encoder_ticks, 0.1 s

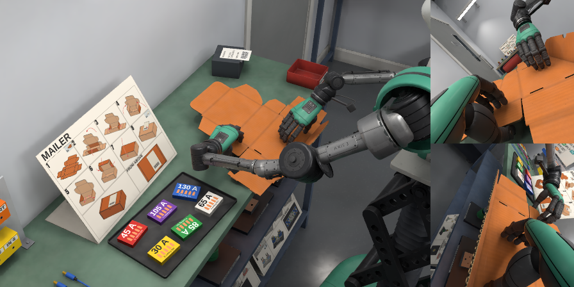R joints 27 30 -51 97 59 -51 -50, 429 -3 892, 25 7 -97, 9 99 10, 84, tips 15 -2 125, 21 96 125, 4 97 125, -13 97 122, -28 97 106. L joints 44 28 -34 35 119 -81 -111, 539 196 920, 16 -56 -81, -7 81 -58, 36, tips 15 -19 125, 21 -70 126, 4 -72 126, -12 -71 122, -28 -73 109. Torso joints 392. Base. Camera -252 1230 2043, 49 -58 -65, -77 -64 -1
2355,2390,1471,3152,2717,1467,1484,84,15,-2,125,21,96,125,4,97,125,-13,97,122,-28,97,106,2550,2365,1659,2451,3401,1131,781,36,15,-19,125,21,-70,126,4,-72,126,-12,-71,122,-28,-73,109,392,0,0,2048

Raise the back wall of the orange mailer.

2356,2386,1469,3143,2716,1467,1483,83,16,0,125,21,96,125,3,98,125,-13,97,122,-28,97,105,2550,2372,1661,2457,3402,1127,787,32,15,-19,124,21,-64,126,4,-66,126,-12,-66,122,-28,-68,109,392,0,0,2048
